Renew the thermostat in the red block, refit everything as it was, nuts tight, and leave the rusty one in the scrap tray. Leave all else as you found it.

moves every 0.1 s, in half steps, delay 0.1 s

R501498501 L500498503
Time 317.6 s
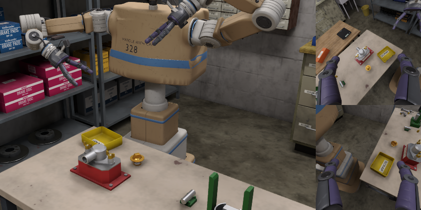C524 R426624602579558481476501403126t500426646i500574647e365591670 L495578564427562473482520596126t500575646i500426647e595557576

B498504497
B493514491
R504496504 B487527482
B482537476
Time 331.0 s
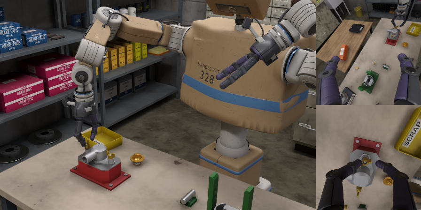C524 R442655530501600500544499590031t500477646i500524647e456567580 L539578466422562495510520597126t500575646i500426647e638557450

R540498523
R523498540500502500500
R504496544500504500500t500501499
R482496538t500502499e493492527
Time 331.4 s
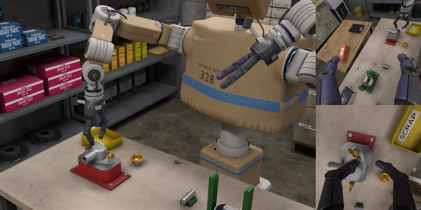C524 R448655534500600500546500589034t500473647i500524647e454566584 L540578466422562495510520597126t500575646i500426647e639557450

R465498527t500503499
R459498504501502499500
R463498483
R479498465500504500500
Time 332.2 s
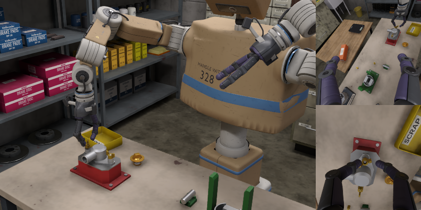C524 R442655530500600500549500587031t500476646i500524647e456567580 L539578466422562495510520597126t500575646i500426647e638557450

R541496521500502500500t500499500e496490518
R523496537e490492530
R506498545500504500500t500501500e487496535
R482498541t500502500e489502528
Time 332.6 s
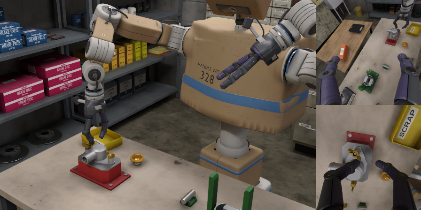C524 R449655534500600500550500587034t500473646i500524647e455565584 L540578466422562495510520597126t500575646i500426647e639557450

R466498528t500503500e494502514
R459498504501502499500e503504489
R462498482500504500500
R479498465
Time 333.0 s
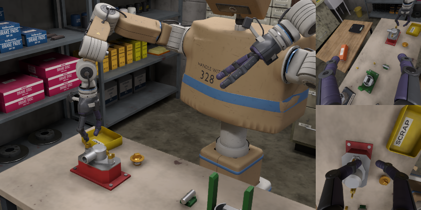C524 R442655537500600500552500586030t500477646i500524647e453565588 L539578467422562495510520597126t500575646i500426647e639557450

R499496459500502500500
R523496466500502500500t500498501
R538498479
R545498500499502501500t500498501
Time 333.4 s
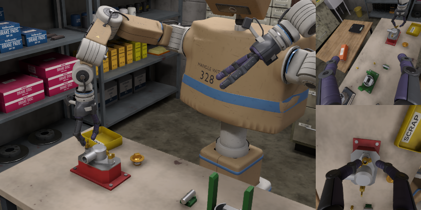C524 R443655530500600500554499584031t500476646i500524647e456566580 L539578466422562495510520597126t500575646i500426647e638557450

R540496520t500499500
R524496538499502499500
R504498547t500501499
R482498541500504500500t500502499
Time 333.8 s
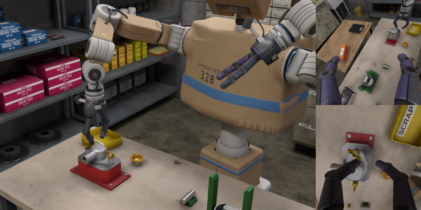C524 R449654534500600500554500584034t500473647i500524647e454565584 L540578466422562495510520597126t500575646i500426647e639557450

R467498527t500503499
R460498503
R463498483500502500500
R477498466500504500500
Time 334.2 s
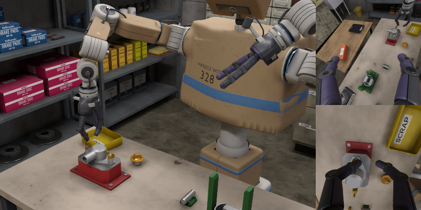C524 R442654537500600500556500583030t500477645i500524647e453566588 L539578467422562495510520597126t500575646i500426647e638557450

R497498460
R516498467500502500500t500498501
R525498480500502500500t500497501
R525498492
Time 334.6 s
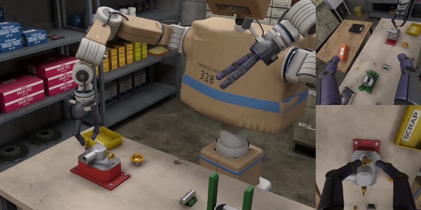C524 R442655530500600500558500582031t500477646i500524647e456567580 L539578466422562495510520597126t500575646i500426647e638557450

R518498499500502500500
R501500501
R487504501t500501500
R482510501
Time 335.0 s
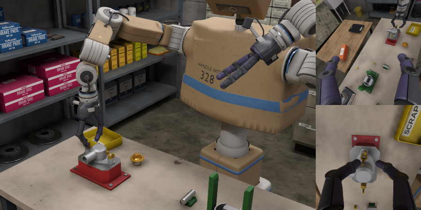C524 R444655529500600500559500581032t500475646i500524647e456567579 L539578466422562495510520597126t500575646i500426647e639557450

R483512500
R489508500499500501500
hold
hold
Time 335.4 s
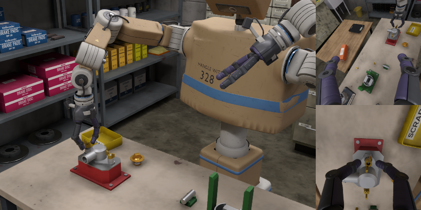C524 R441657528500600500558500581032t500476646i500524647e456569578 L539578466422562495510520597126t500575646i500426647e638557450

hold
R501496504500490500500t500506500i500495500
R501496504500480500500
R503496503500484500500t500506500i500495500
Rt500506500i500495500
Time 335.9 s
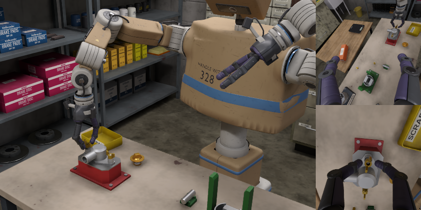C524 R441657528500600500553500585024t500480646i500521647e456568578 L539578466422562495510520597126t500575646i500426647e638557450

Rt500506500i500495500
R500498503t500506500i500495500
Rt500500499i500495500
Ri500498500
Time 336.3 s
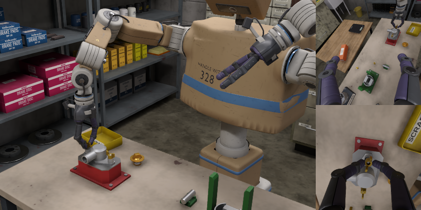C524 R441657528500600500551500586013t500486647i500516647e456568578 L539578466422562495510520597126t500575646i500426647e638557450

Rt500508497i500491496
Rt500516494i500483492
Rt500519492i500477489
hold
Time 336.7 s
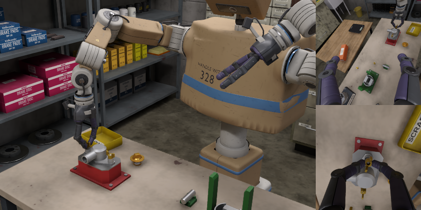C524 R441657528500600500551500586010t500487646i500513646e456568578 L539578466422562495510520597126t500575646i500426647e638557450

hold
hold
R501496504500488500500
R501496504500476500500
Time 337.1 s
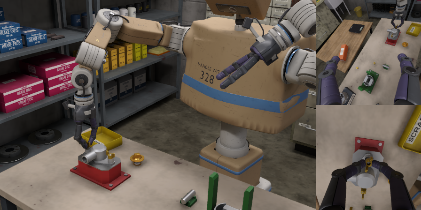C524 R441657528500600500550500587009t500487646i500513646e456568578 L539578466422562495510520597126t500575646i500426647e639557450

R503496503500460500500
R503496503500450500500
R501492504500452500500
R501486504499466499500
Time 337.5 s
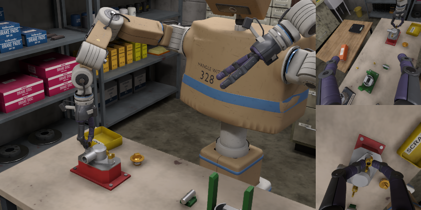C524 R441657528500600500522500597009t500487646i500513646e457567577 L539578466422562495510520597126t500575646i500426647e639557450

R503474506499482499500
R508466508499496501500
R523474520500508500500
R540492534500514500500
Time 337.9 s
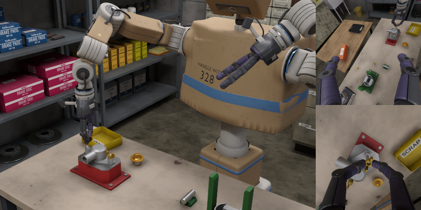C524 R442652529500600500512500599009t500488646i500513646e457563579 L539578466422562495510520597126t500575646i500426647e639557450

R557516551501520499500
R569536564501524499500
R578552569501528499500
R579560568500528500500
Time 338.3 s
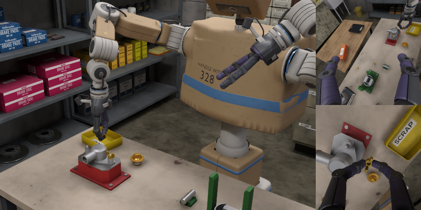C524 R454657540500600500527500596009t500488646i500513646e453564588 L539578466422562495510520597126t500575646i500426647e639557450

R575566564501526499500
R566568558501524499500
R552562544501518499500
R535552530501512499500
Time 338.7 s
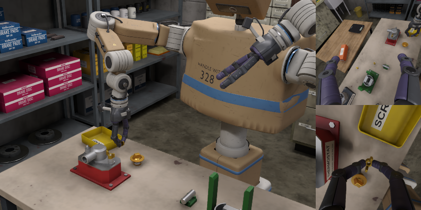C524 R468671553500600501544499590009t500488646i500513646e449573594 L539578467422562495510520597126t500575646i500426647e638557450

R518540516
R507526507
R500512503
R500502503
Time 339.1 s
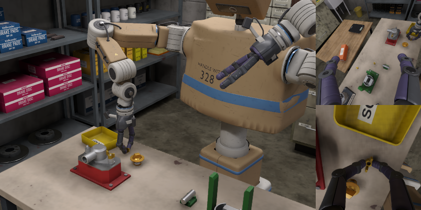C524 R471679556501600502547498588009t500488646i500513646e448580593 L539578466422562495510520597126t500575646i500426647e638557450

hold
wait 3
R500496500
hold
hold
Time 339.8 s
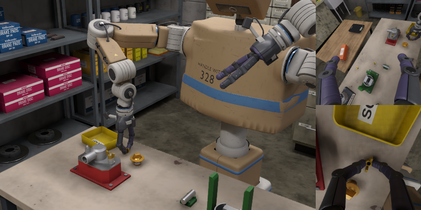C524 R471679556501600501547498588009t500488646i500513646e448580594 L539578467422562495510520597126t500575646i500426647e638557450

hold
Rt500508497i500488495
Rt500499500i500499500
Rt500498500i500502500
Rt500496500i500504500
Rt500490500i500510500
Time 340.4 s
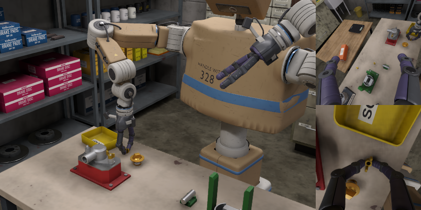C524 R471679556501600501547498588014t500485646i500515647e448580594 L539578466422562495510520597126t500575646i500426647e638557450

Rt500490500
Rt500494500i500506500
hold
hold
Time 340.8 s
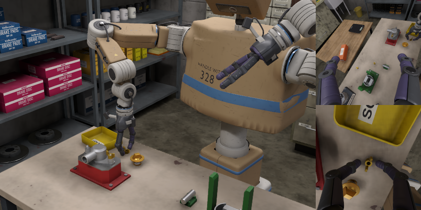C524 R471679556501600501547498588032t500476646i500524647e448580594 L539578466422562495510520597126t500575646i500426647e638557450

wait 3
R500484503
R500468500
R500450497
R499440490
R492432466499498501500
